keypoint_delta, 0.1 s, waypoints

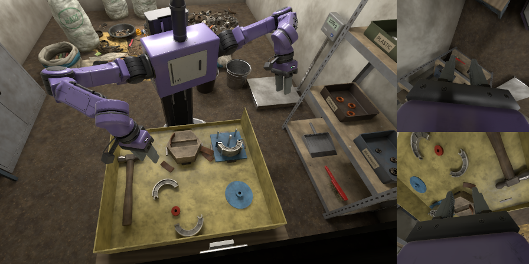R -165 578 288, 25 97 -9, -92 26 28, 44. L 366 569 606, 24 91 -35, -35 42 84, 35. Base. Camera 756, 0 83 56, 100 0 0

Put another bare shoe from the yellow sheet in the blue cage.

R497528466499501509515495545 L500499499499501502500502502 B500500500
